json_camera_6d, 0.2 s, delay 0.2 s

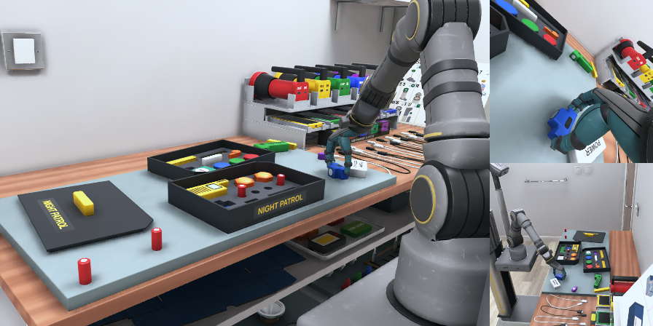R 228 8 1090, -1 97 22, -41 -21 89, 53, tips 13 5 105, 18 70 106, 4 70 106. Base. Camera 360, 4 -96 -29
{"arm": {"position": [0.228, 0.008, 1.090], "rotation": [-0.913, 0.083, -0.400, -0.408, -0.210, 0.889], "gripper": 0.053, "thumb": [0.013, 0.005, 0.105], "index": [0.018, 0.070, 0.106], "middle": [0.004, 0.070, 0.106]}, "base": [0.000, 0.000, 0.000]}

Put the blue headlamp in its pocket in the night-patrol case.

{"arm": {"position": [0.187, -0.027, 1.039], "rotation": [-0.974, 0.028, -0.224, -0.225, -0.221, 0.949], "gripper": 0.035, "thumb": [0.014, 0.023, 0.104], "index": [0.018, 0.061, 0.105], "middle": [0.004, 0.064, 0.105]}, "base": [0.000, 0.000, 0.000]}
